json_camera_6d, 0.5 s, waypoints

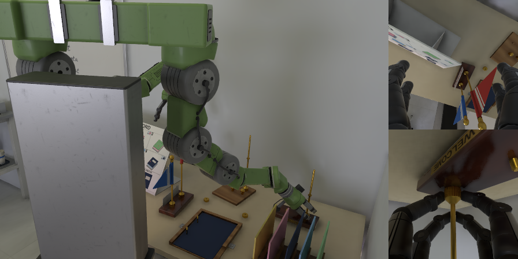R 463 332 1275, 70 62 37, -17 -36 92, 19, tips 18 -17 145, 18 17 146, -18 5 146, -18 -5 146. L -99 -48 1444, -2 93 36, 98 8 -15, 126, tips 18 74 147, 18 -74 147, -18 -74 147, -18 74 147. Base. Camera 815, 2 -93 -36
{"right": {"position": [0.463, 0.332, 1.275], "rotation": [-0.697, 0.702, 0.147, -0.167, -0.358, 0.919], "gripper": 0.019, "thumb": [0.018, -0.017, 0.145], "index": [0.018, 0.017, 0.146], "middle": [-0.018, 0.005, 0.146], "ring": [-0.018, -0.005, 0.146]}, "left": {"position": [-0.099, -0.048, 1.444], "rotation": [0.173, -0.354, 0.919, 0.985, 0.081, -0.154], "gripper": 0.126, "thumb": [0.018, 0.074, 0.147], "index": [0.018, -0.074, 0.147], "middle": [-0.018, -0.074, 0.147], "ring": [-0.018, 0.074, 0.147]}, "base": [0.000, 0.000, 0.000]}

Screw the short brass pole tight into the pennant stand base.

{"right": {"position": [0.463, 0.331, 1.274], "rotation": [-0.703, 0.672, 0.234, -0.033, -0.360, 0.932], "gripper": 0.004, "thumb": [0.018, 0.007, 0.133], "index": [0.018, -0.019, 0.125], "middle": [-0.018, -0.031, 0.121], "ring": [-0.018, 0.031, 0.121]}, "left": {"position": [-0.099, -0.048, 1.444], "rotation": [0.173, -0.355, 0.919, 0.985, 0.080, -0.154], "gripper": 0.126, "thumb": [0.018, 0.074, 0.147], "index": [0.018, -0.074, 0.147], "middle": [-0.018, -0.074, 0.147], "ring": [-0.018, 0.074, 0.147]}, "base": [0.000, 0.000, -0.001]}
